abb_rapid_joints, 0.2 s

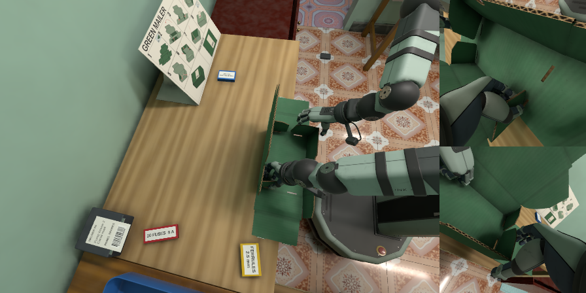R joints 109 19 70 114 83 25 21, 488 -103 860, 1 0 -100, 96 -27 1, 69, tips 13 -2 105, 17 79 105, 3 80 105, -11 81 102. L joints 122 -20 -10 82 -24 -14 -68, 593 108 820, 35 45 -82, -13 89 44, 13, tips 14 -29 102, 17 -42 100, 2 -68 103, -11 -76 102. Torso joints 657. Base. Camera 671 290 1510, 16 -37 -92, -97 -23 -7
T_ROB_R: MoveAbsJ [108.5,19.3,70.0,113.7,82.9,24.9,20.5], vmax, fine, tool0;
T_ROB_R: g_MoveTo 68.9;
T_ROB_R: Set_thumb [13.0,-1.8,104.7];
T_ROB_R: Set_index [17.2,79.4,105.3];
T_ROB_R: Set_middle [3.4,80.1,105.1];
T_ROB_R: Set_ring [-10.5,80.6,102.1];
T_ROB_L: MoveAbsJ [122.0,-19.7,-10.1,82.2,-23.8,-13.9,-68.2], vmax, fine, tool0;
T_ROB_L: g_MoveTo 13.0;
T_ROB_L: Set_thumb [14.0,-29.3,102.2];
T_ROB_L: Set_index [16.9,-42.2,100.0];
T_ROB_L: Set_middle [1.6,-67.7,102.7];
T_ROB_L: Set_ring [-10.5,-76.4,102.5];
Set_torso [657.4];
Set_base [0.0,0.0,0.0];

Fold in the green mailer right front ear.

T_ROB_R: MoveAbsJ [110.3,18.0,67.5,111.8,79.8,23.5,19.1], vmax, fine, tool0;
T_ROB_R: g_MoveTo 61.2;
T_ROB_R: Set_thumb [12.9,2.2,104.7];
T_ROB_R: Set_index [17.7,74.4,105.3];
T_ROB_R: Set_middle [3.4,75.1,105.1];
T_ROB_R: Set_ring [-10.6,75.6,102.1];
T_ROB_L: MoveAbsJ [120.1,-20.7,-10.5,80.5,-22.2,-15.9,-67.5], vmax, fine, tool0;
T_ROB_L: g_MoveTo 0.6;
T_ROB_L: Set_thumb [12.6,-44.3,96.3];
T_ROB_L: Set_index [16.7,-26.3,90.5];
T_ROB_L: Set_middle [0.4,-85.9,104.2];
T_ROB_L: Set_ring [-10.4,-76.4,102.5];
Set_torso [656.4];
Set_base [-0.1,0.1,0.0];
